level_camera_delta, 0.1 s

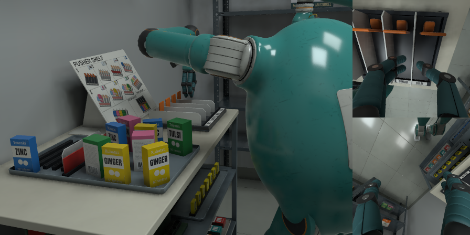R 455 153 1358, 0 100 1, -94 1 -35, 126, tips 0 -75 146, 12 74 147, -12 74 147. L 44 306 1468, -3 100 -8, 34 9 94, 21, tips 0 19 145, 12 -19 147, -12 -19 146. Base. Camera 400, -1 27 96, 100 4 0

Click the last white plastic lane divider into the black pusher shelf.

R500500500 L486470482500507500502t500501500i500499500m500500500
